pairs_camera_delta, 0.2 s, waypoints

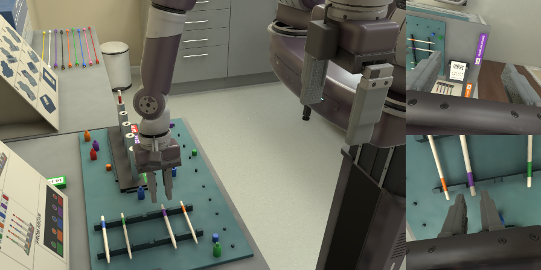R -94 133 883, 5 92 39, -95 16 -26, 24. L 163 -28 491, -1 85 53, 30 51 -81, 94. Base. Camera 644, 1 -84 -54

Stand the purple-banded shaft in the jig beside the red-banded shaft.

R: position x=+0 y=+9 z=+6 rotation rx=+0.0 ry=+0.2 rz=+0.1 | L: position x=+0 y=+0 z=+0 rotation rx=+0.0 ry=+0.0 rz=+0.0 | base forward=+0 left=+0 turn_left=+0.0
